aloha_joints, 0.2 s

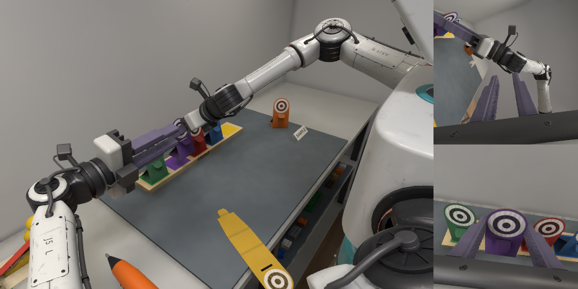R joints 106 16 -124 84 -128 50 92, 699 -85 964, 76 0 -65, 1 -100 1, 67. L joints 58 49 -56 80 -23 66 -6, 519 101 1100, 0 -100 1, -18 1 98, 26. Torso joints 363. Base. Camera 102 443 1412, 54 -65 -53, -77 -64 -1
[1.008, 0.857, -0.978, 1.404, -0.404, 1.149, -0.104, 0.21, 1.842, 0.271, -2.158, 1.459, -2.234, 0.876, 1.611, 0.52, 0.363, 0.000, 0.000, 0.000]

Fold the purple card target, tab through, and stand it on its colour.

[1.023, 0.876, -1.006, 1.396, -0.370, 1.159, 0.035, 0.21, 1.772, 0.225, -2.174, 1.323, -2.241, 0.805, 1.584, 0.47, 0.363, 0.000, 0.000, 0.000]
